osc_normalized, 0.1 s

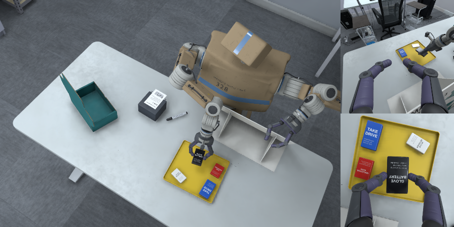R 487 -47 83, 37 2 -93, 7 -100 0, 44, tips 0 -30 146, 0 31 146. L 416 227 332, 68 -45 -57, -55 -83 0, 25, tips 0 21 146, 0 -20 146. Base. Camera 1211 1 1602, -50 -15 -85, -37 93 5

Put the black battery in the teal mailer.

[0.001, 0.002, 0.051, 0.000, 0.000, 0.000, 0.53, 0.000, 0.000, 0.000, 0.000, 0.000, 0.000, 0.000, 0.000, 0.000, 0.000, 0.000, 0.000, 0.60, 0.000, 0.000, 0.000, 0.000, 0.000, 0.000, 0.000, 0.000, 0.000]
